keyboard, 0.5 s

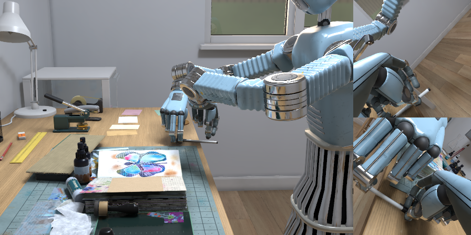R 7 390 1296, 1 100 7, -23 7 -97, 6, tips 16 76 126, 25 97 127, 6 99 127, -10 65 58, -22 62 51. L 106 365 1273, 0 100 0, -23 0 -97, 19, tips 16 -71 127, 26 -107 127, 7 -107 127, -10 -63 72, -21 -61 62. Camera 406, 0 24 97, 100 0 0

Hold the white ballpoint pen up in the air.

R> d3 x6 L> f5 w4 q1 x1
